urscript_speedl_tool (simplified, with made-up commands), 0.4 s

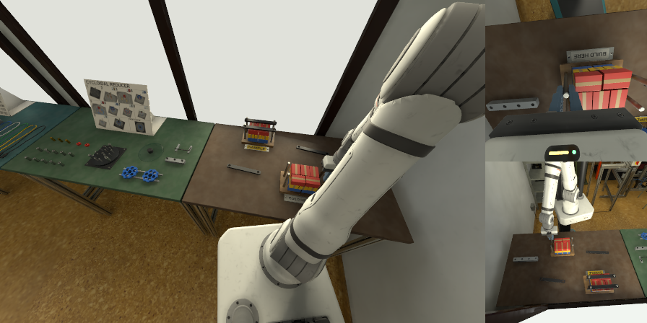R 368 597 365, 0 100 0, -98 0 18, 11. Base. Camera 741, 0 79 61, 100 0 0

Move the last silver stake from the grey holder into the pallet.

speedl(in_tool([-0.001, 0.000, 0.035, 0.00, 0.00, 0.00]), a=5)
rq_move(239)
set_base([0.000, 0.000, 0.000])
